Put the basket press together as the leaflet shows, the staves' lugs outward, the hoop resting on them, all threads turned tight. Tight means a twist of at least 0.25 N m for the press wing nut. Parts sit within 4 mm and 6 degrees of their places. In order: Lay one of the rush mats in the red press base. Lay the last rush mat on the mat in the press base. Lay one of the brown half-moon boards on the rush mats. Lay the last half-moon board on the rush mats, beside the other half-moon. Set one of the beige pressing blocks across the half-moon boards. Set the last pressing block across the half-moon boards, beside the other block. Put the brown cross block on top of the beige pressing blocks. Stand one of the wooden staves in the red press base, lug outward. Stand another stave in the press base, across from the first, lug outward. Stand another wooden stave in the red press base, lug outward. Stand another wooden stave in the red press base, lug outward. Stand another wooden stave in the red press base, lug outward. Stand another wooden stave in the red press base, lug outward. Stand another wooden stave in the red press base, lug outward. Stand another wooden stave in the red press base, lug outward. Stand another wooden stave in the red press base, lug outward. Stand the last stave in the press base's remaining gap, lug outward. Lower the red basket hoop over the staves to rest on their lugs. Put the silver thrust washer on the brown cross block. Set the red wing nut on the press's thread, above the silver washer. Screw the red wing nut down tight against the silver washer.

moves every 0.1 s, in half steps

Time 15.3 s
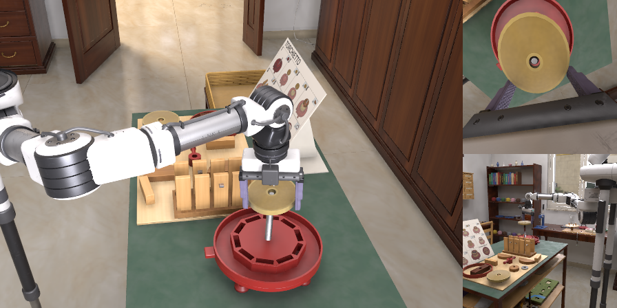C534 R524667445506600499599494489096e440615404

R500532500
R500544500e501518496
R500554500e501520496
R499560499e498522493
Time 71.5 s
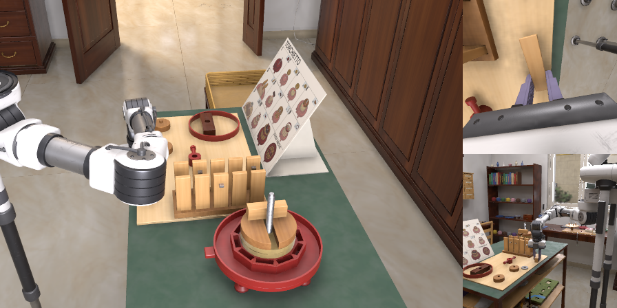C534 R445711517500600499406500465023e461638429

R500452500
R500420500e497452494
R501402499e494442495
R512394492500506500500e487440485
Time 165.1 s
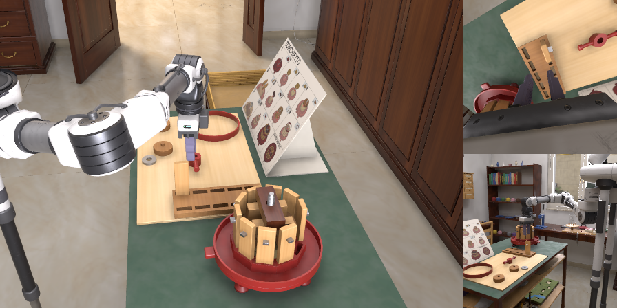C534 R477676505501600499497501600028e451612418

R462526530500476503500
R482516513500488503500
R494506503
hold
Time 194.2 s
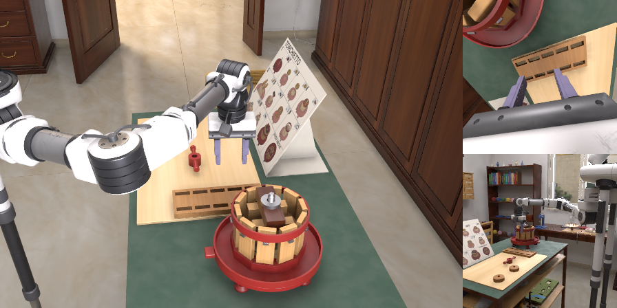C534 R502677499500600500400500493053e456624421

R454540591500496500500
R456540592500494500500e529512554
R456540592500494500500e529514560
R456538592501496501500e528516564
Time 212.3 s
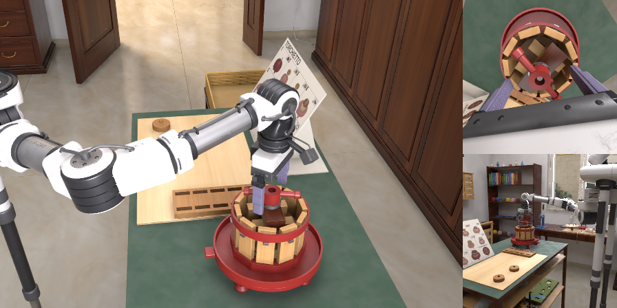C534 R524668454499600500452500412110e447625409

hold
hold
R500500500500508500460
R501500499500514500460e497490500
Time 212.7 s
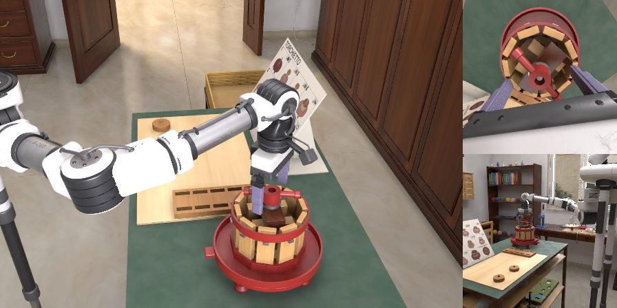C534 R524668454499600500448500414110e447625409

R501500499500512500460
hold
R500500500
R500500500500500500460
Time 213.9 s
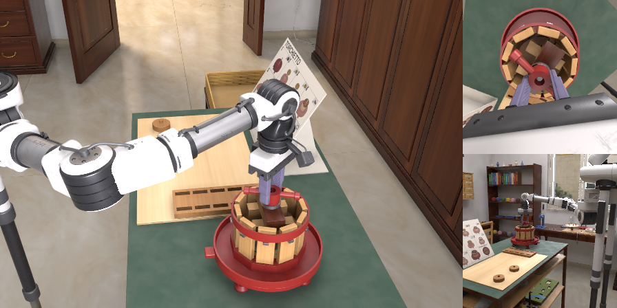C534 R524668454499600500435500424036e447624409

R500500500501566501500
R500500500501568501500e500496500
R500500500500566500500
R499500499500566500500e499494499
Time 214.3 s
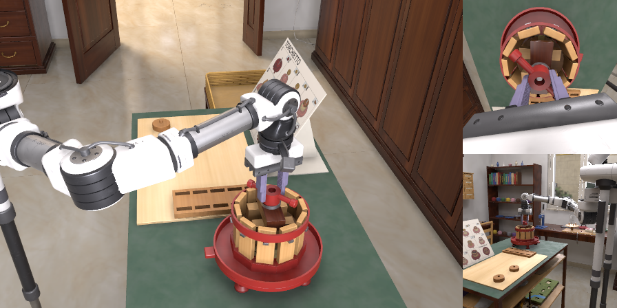C534 R525668454499600501407499463036e447623409

R499500499501568499500
R499500499501566499500e493490496
R499500499501550499500
R497500497501532501500
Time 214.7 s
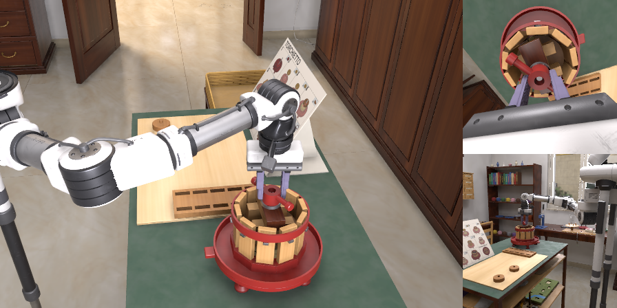C534 R525668454500600501400500501038e446622409

R497500497500518500500
R497500497500512500500
R497500497500510500500
R500500500500498500500
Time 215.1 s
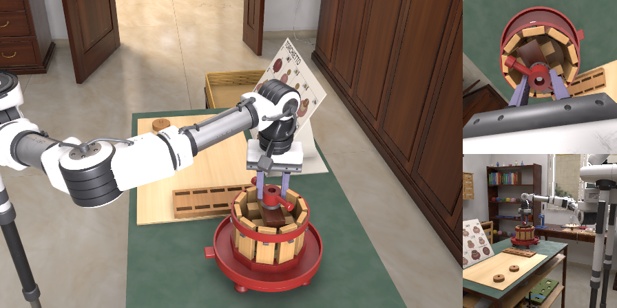C534 R525668454499600501400499508038e446622409

hold
hold
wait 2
R500500500499506499500
R500500500499512499500
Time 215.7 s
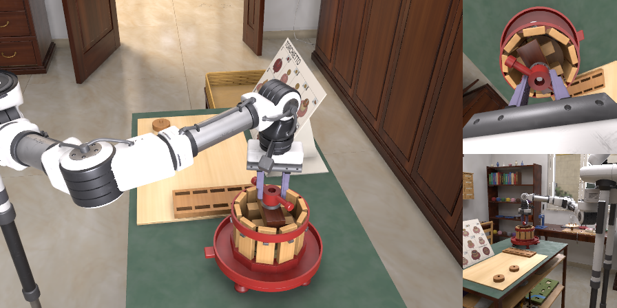C534 R525668454499600501400499507038e447622410

R500500500500518500500
R499500501501520499500
R500500500500494500500
hold
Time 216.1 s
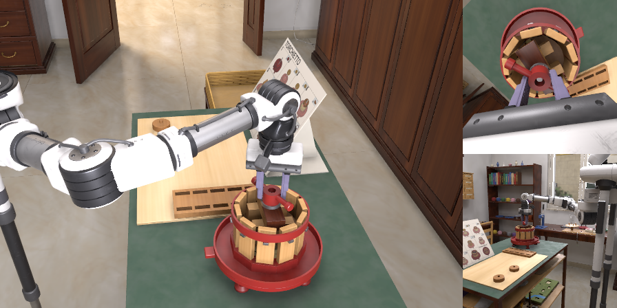C534 R525668453499600501401499511038e447622409

hold
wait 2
R500500503500500500528
hold
hold
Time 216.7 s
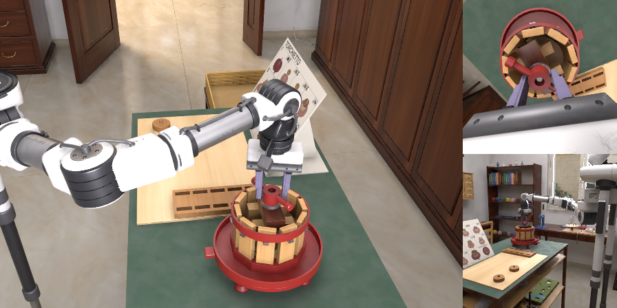C534 R525668454499600500400499509050e447622410

hold
hold
hold
R500490500
R500474500
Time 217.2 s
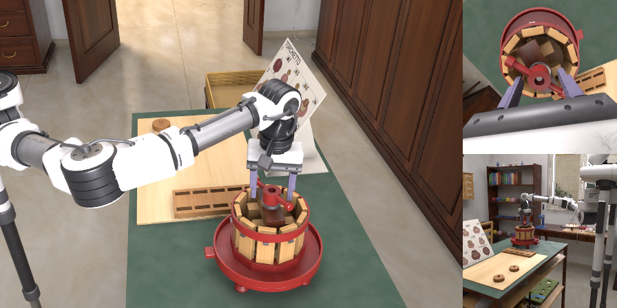C534 R525667454499600500400499509066e447622410

R499452499
R496436499e496464507
R483428504e487456502
R463430504
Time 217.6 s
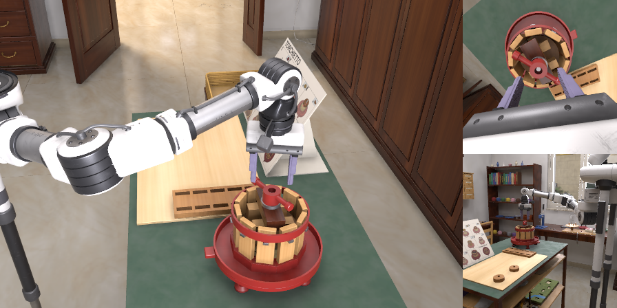C534 R523655454499600500400499509066e446615411

R446436505500500500500
R435442506
R438454508
R451468506e472478483
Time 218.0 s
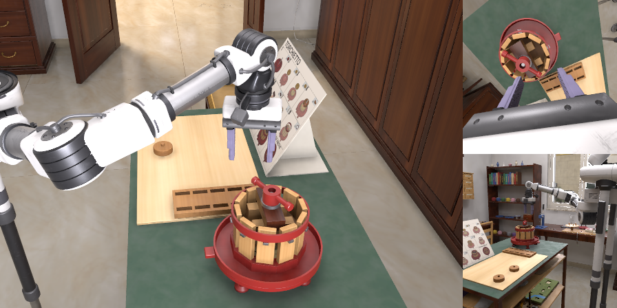C534 R511643455500600500400500509066e439610406

R472482504
R487492502
hold
R500500500
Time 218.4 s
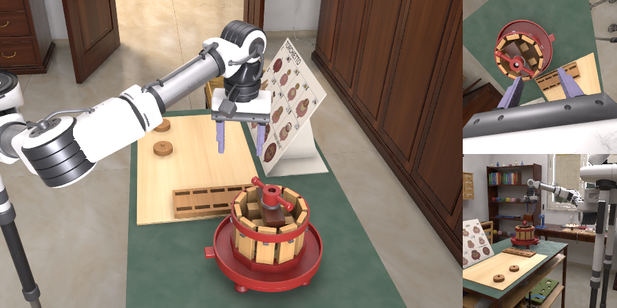C534 R507641456499600500400499509066e437608405

hold
hold
hold
hold
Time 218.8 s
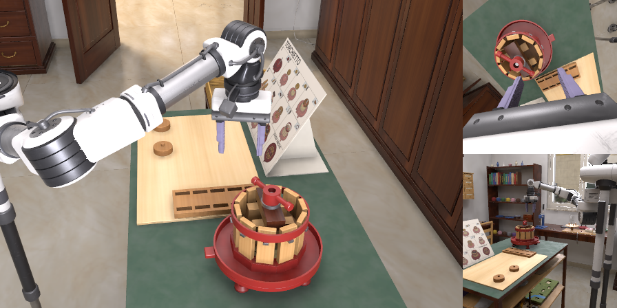C534 R507640456499600500400499509066e437608405

hold
hold
hold
hold
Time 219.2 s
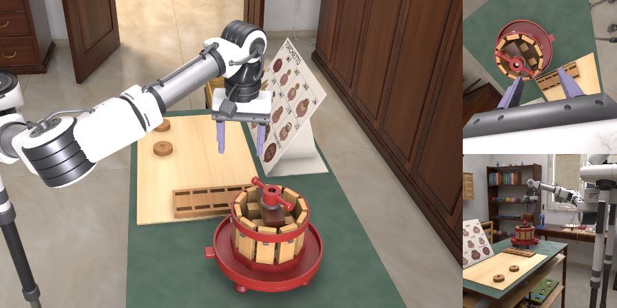C534 R507640456499600500400499509066e437608405

done
